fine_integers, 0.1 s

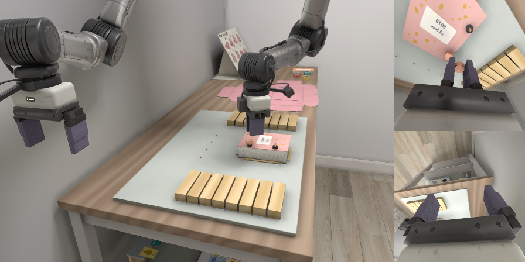R 580 -222 1005, 0 0 -100, 0 -100 0, 94. L 176 69 885, 1 0 -100, 89 45 1, 20. Base. Camera 949 199 1224, -85 -34 -40, -34 94 -6
57994,-22221,100539,31415,3,-4,9400,17594,6852,88475,16438,26699,38,1984,0,0,0

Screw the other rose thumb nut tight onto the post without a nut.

57994,-22221,100534,31411,3,2,9400,16727,9668,88595,14309,27926,107,0,-19,0,0
